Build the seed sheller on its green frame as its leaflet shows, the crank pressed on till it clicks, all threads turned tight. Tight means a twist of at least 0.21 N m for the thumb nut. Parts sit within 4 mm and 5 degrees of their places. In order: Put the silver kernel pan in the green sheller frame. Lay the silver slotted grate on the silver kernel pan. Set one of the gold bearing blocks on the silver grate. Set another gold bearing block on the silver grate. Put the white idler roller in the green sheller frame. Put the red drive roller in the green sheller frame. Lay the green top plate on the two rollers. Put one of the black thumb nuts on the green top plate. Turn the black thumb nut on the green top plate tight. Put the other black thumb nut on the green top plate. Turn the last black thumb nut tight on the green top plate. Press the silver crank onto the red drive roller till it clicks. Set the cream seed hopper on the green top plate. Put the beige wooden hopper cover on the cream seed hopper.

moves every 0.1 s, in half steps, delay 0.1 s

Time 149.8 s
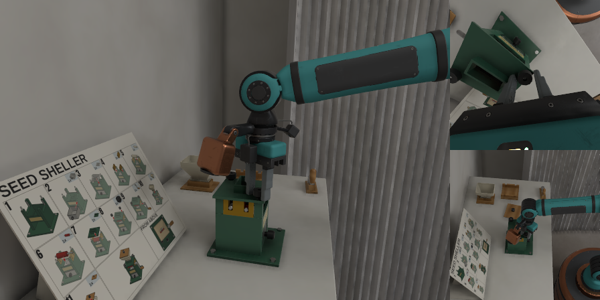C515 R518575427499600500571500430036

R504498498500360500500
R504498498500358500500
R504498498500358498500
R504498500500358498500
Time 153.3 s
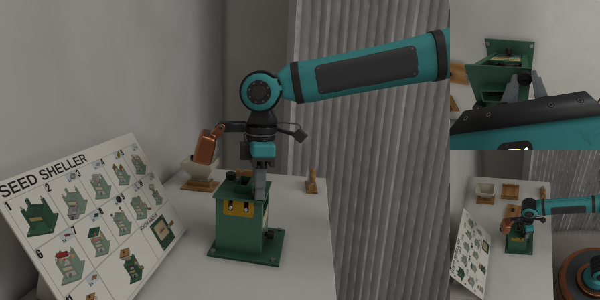C515 R519575428499600500493500400027

R502500504502644500500
R502500502502644500500
R504500502502644500500
R504500502502642500500
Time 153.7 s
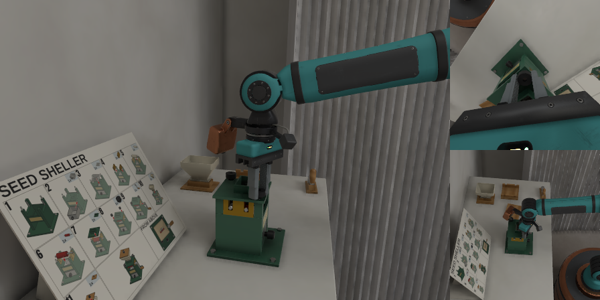C515 R519575428499600500423500436027

R504500500502642500500
R504500500500642500500
R504500500500644500500
R504500498500644498500
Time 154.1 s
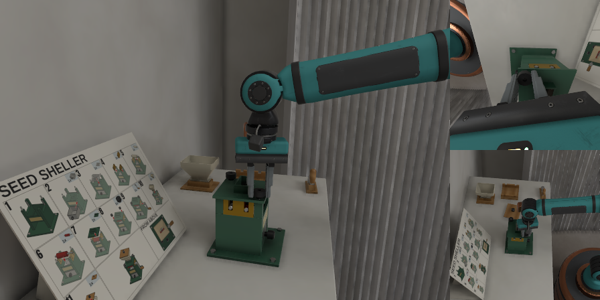C515 R519575428500600501401499510027

R504500498500644498500
R502500498500642500500
R502500496500642500500
R502500496500640500500
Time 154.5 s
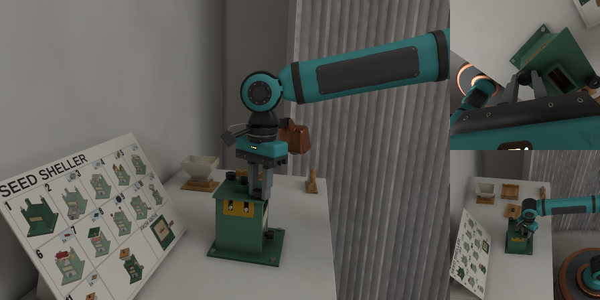C515 R519575428500600501439500579027

R502500496500610500500
R502500498500566500500
hold
hold
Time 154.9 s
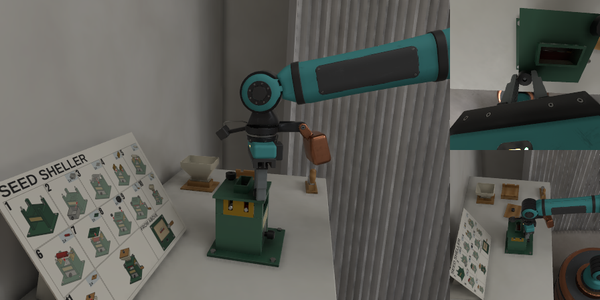C515 R519575428501600500501500600027

hold
hold
R502498498500500500510
R502498498500500500509
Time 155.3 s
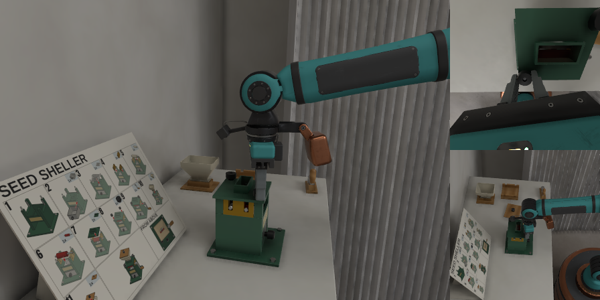C515 R519575428501600500504500600027

hold
hold
R502498500500486500500
R502498500500446500500
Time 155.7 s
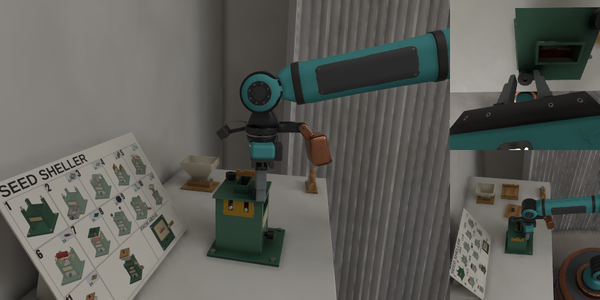C515 R520575428501600500504500600036

R502498502500404500500
R500498502500372500500
R500498502500360500500
R500498502500358500500
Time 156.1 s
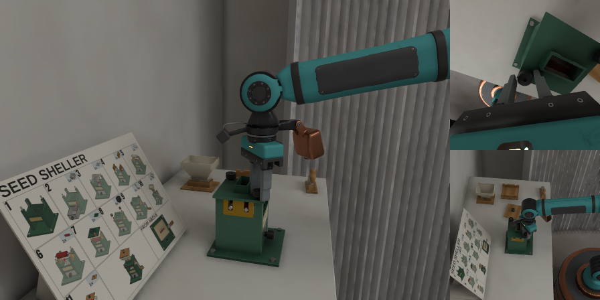C515 R519575428501600500454500589036

R500498502500358502500
R500498500500358502500
R500498500500358502500
R500498500500358502500
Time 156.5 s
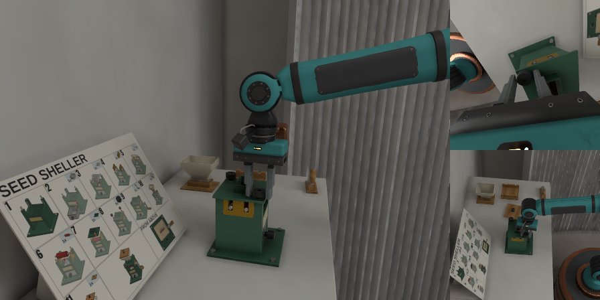C515 R519575428500600500404500528036

R500498500500360502500
R500498500500360502500
R500498498500360502500
R500496498500358502500
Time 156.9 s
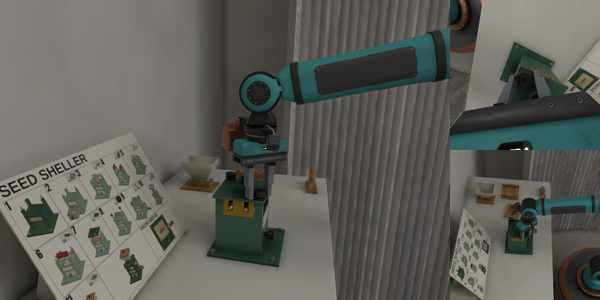C515 R519575429500600500413499450036

R500496498500358502500
R500496498500358502500
R500498496500358502500
R500498496500358500500
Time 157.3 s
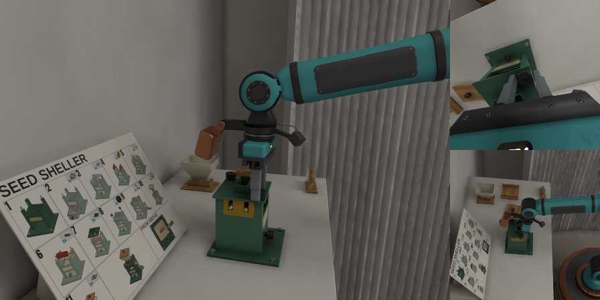C515 R518575428499600499476499403036

R500498496500358500500
R502498496500358500500
R502498496500358502500
R504498496498358502500
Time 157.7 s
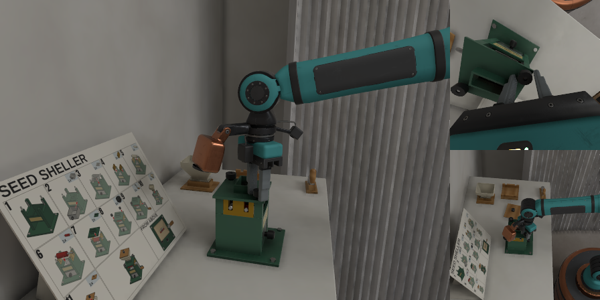C515 R518575428500600499553499415036

R504498498498360500500
R504498498500360500500
R504498498500360500500
R504498498500358500500
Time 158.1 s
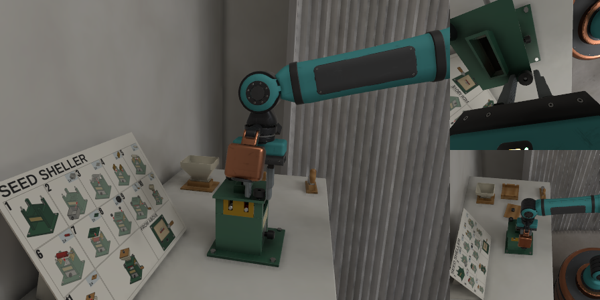C515 R519575427500600499598500480036

R504498498500358500500
R504498500500358500500
R504498500500358500500
R504498500500386500500
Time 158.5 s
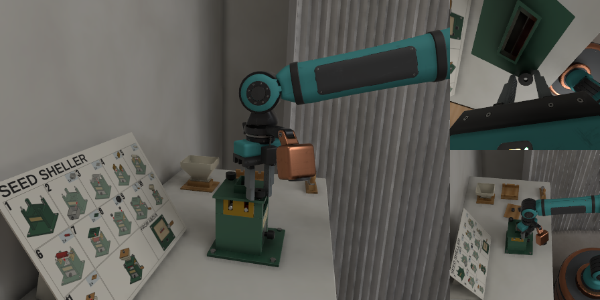C515 R519575427500600499582500557036

R504498500500430500500
hold
hold
hold
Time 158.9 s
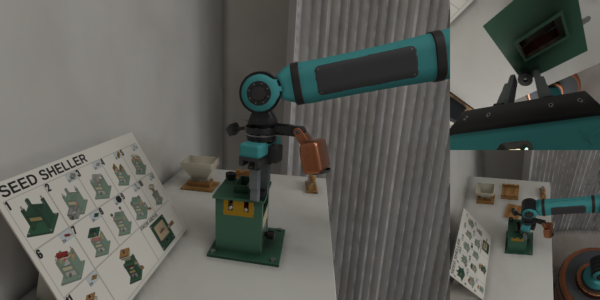C515 R519575427501600499553500585036

hold
R502498498500500500464
hold
R500498498
hold
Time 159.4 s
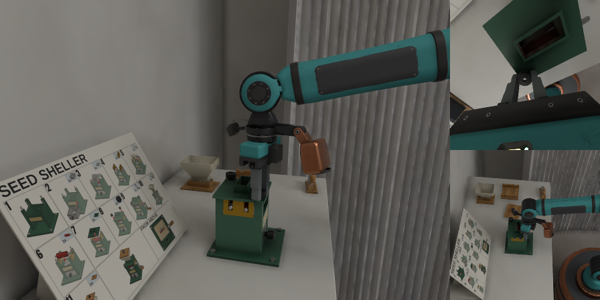C515 R519575428501600499553500585025

R500498498500510500500
R498498498500550500500
R498498498500592500500
R496498498500626500500
R496498498500638500500
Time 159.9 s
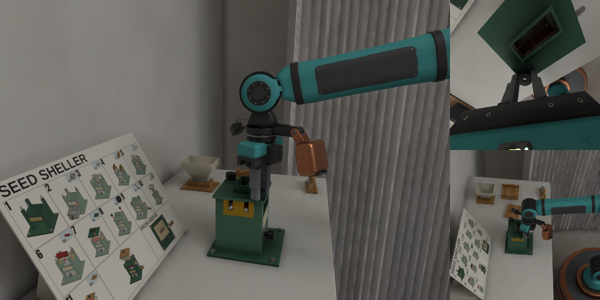C515 R519575428501600499570500572025

R496498498502642500500
R496498500502644500500
R496498500502644500500
R496498502500644502500
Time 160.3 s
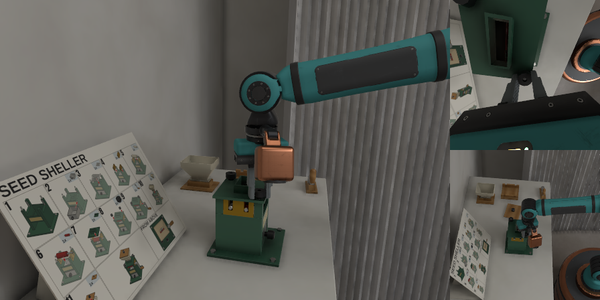C515 R519575427500600499600500502025

R496498502500642502500
R496498502502642502500
R496498504502642502500
R498498504502644502500
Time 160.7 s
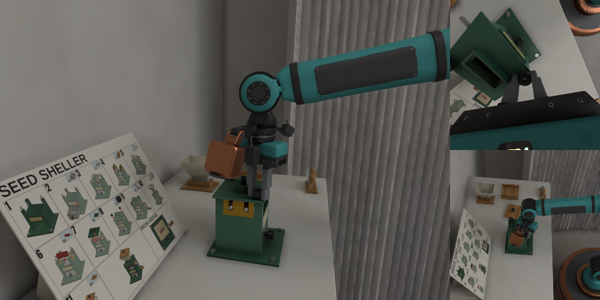C515 R519575428500600499571499429025

R498498504502644502500
R500498504502644502500
R500498504504644502500
R500498504504644500500
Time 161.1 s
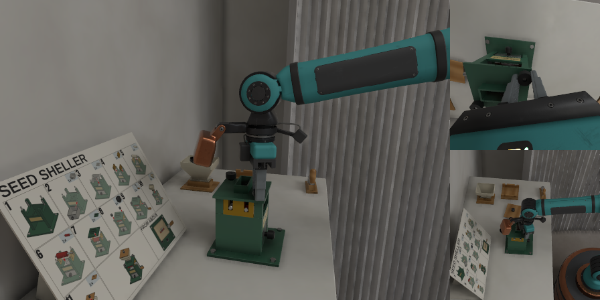C515 R519575428500600499498499400025

R502498504504644500500
R502498504502642500500
R504498504502642500500
R504498502502642500500
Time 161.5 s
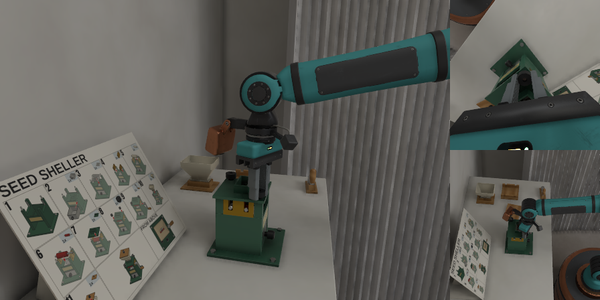C515 R519576428499600500426500433025

R504498502502644498500
R504498500502644498500
R504498500502644498500
R504498498502644498500
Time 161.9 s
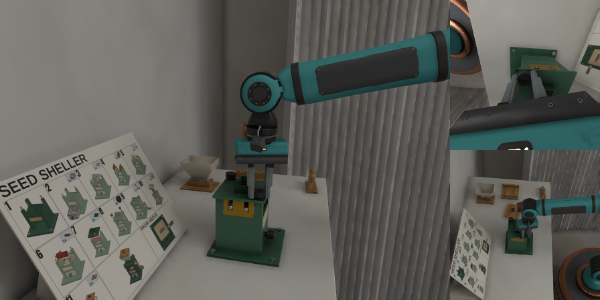C515 R519576428500600501400500506025

R504498498500644498500
R504498498500644498500
R502498496500644500500
R502498496500642500500
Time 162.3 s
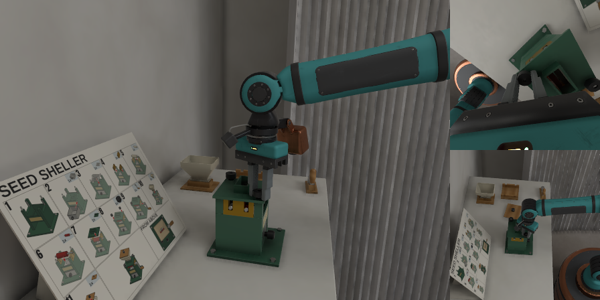C515 R519576428501600501436500577025

R502498496500618500500
R500498498500574500500
R500498498500534500500
hold
